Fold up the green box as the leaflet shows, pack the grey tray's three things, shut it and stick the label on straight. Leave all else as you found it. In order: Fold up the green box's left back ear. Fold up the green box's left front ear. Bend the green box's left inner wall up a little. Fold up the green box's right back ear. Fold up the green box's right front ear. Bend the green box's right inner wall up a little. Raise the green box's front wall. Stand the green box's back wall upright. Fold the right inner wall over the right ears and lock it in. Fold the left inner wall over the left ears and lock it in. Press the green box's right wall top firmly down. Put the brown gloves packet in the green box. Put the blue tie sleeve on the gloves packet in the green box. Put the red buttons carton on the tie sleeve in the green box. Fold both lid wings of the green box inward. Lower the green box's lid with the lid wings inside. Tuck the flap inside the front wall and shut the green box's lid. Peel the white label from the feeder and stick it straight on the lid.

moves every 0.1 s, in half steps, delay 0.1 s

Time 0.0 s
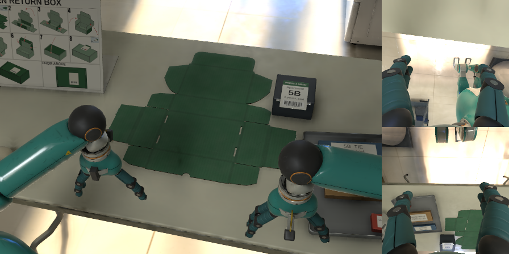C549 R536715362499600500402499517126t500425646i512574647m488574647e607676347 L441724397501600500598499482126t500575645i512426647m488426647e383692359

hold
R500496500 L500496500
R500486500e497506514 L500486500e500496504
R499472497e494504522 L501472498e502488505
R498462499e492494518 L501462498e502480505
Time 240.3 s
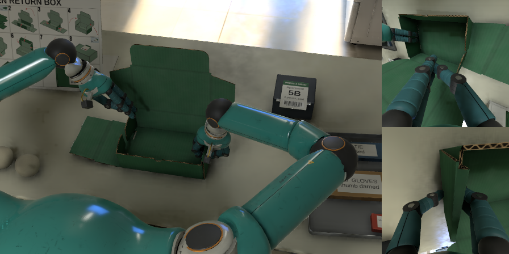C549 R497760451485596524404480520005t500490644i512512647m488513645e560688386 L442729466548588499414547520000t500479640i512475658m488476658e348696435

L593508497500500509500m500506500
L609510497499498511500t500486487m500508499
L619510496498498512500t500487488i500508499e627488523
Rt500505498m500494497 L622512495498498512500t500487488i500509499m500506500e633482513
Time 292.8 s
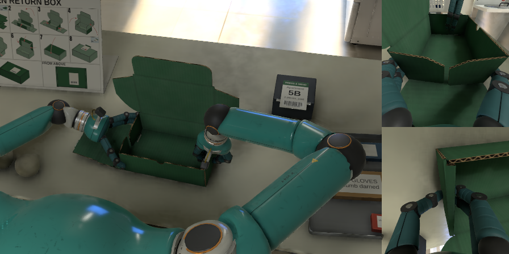C549 R499758445487596527407479529003t500489642i512509645m488510644e562683383 L445759463591534477474503403126t500590635i512412637m488416640e344726421

hold
R498520499
hold
Lt500492504i500501500m500516506
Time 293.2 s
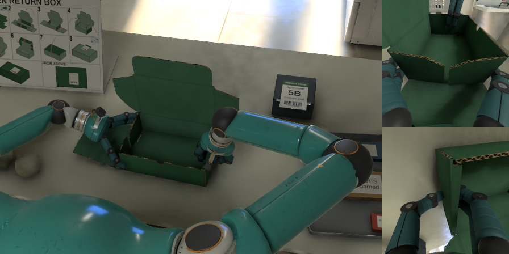C549 R499758445482594528408474529003t500490641i512509645m488511645e564684380 L445759463591534477474503403126t500590635i512412637m488416639e344726421

R498518499 Lt500497502m500506503
R498516499 L504502497t500501500i500499500m500499500
R498514499 Lt500503498i500498499m500498499
R498512499 L500498500t500503497i500497498m500498498
R498510499 L481488505t500504496i500496497m500497497
L456476512t500509492i500488492m500486491
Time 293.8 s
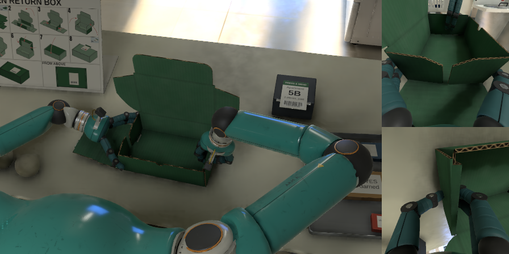C549 R499758445482594528408474529003t500490641i512509645m488511645e564684380 L445758463591534476473503404126t500594633i512409635m488412637e344726421

L439464519501502503500i500489493m500485491
L432456519499502506500i500492495m500489493e463454500
L424446521499502511500i500497498e461442503
L422444520499504513500e466440504
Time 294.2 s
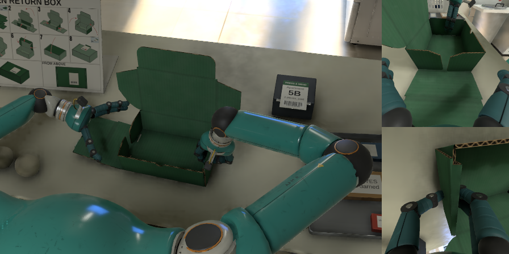C549 R499758445482594528408474529003t500490641i512509645m488511645e564684380 L431749467589537475473502404126t500602626i512398629m488398629e337719420

L451462514500504509500
L483488506
hold
L502500501500500500500
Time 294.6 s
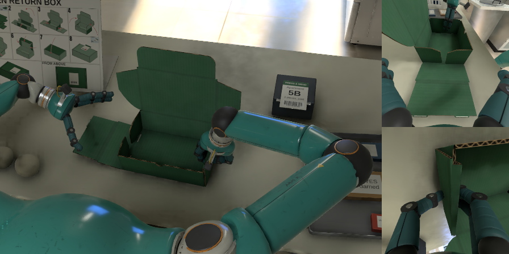C549 R499757445482594528408474529003t500490641i512509645m488511645e564684380 L422743469587542474471500404126t500602626i512398629m488399629e332711421

hold
Lt500500501m500499500
Lt500485513i500508507m500507506
Lt500453527i500537523m500537523
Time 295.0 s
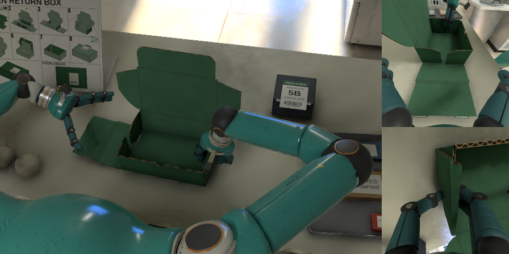C549 R499757445482594528408474529003t500490641i512509645m488511645e564684380 L422743469587542474471500404126t500602626i512398629m488397629e332711421

Lt500420528i500563528m500563528
Lt500398509i500581520m500582520
Lt500400482i500561509m500561509
Lt500429473
